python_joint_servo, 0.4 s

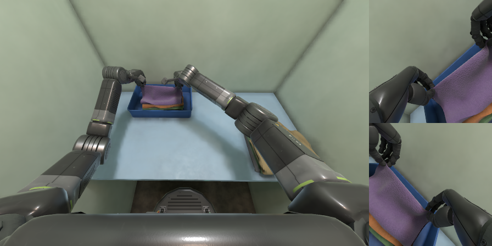R joints 69 4 -65 59 28 -52 41, 686 39 135, 26 8 -96, 93 26 27, 0, tips 13 44 123, 23 58 126, 4 59 126, -13 50 122, -28 53 109. L joints 49 18 -15 72 27 -62 -2, 691 245 141, 26 -5 -96, -95 18 -27, 0, tips 16 -45 122, 20 -59 125, 4 -59 126, -12 -53 122, -27 -55 109. Torso joints 311. Base. Head 0 52. Camera 82 1 593, 59 0 -81, 0 -100 0
right.servo_j([1.207, 0.077, -1.139, 1.024, 0.481, -0.916, 0.715])
right.gripper.move(0.000)
right.move_thumb(0.013, 0.044, 0.123)
right.move_index(0.023, 0.058, 0.126)
right.move_middle(0.004, 0.059, 0.126)
right.move_ring(-0.013, 0.050, 0.122)
right.move_little(-0.028, 0.053, 0.109)
left.servo_j([0.848, 0.312, -0.254, 1.255, 0.471, -1.086, -0.041])
left.gripper.move(0.000)
left.move_thumb(0.016, -0.045, 0.122)
left.move_index(0.020, -0.059, 0.125)
left.move_middle(0.004, -0.059, 0.126)
left.move_ring(-0.012, -0.053, 0.122)
left.move_little(-0.027, -0.055, 0.109)
torso.move(0.311)
base.move(0.000, 0.000, 0.000)
head.move(0.000, 0.906)

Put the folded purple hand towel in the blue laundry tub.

right.servo_j([1.215, 0.002, -1.138, 0.816, 0.508, -0.796, 0.640])
right.move_thumb(0.019, 0.072, 0.108)
right.move_index(0.020, 0.038, 0.117)
right.move_middle(0.005, 0.047, 0.121)
left.servo_j([0.894, 0.277, -0.267, 1.077, 0.482, -0.979, -0.099])
left.move_thumb(0.019, -0.068, 0.109)
left.move_index(0.020, -0.041, 0.118)
left.move_middle(0.004, -0.049, 0.121)
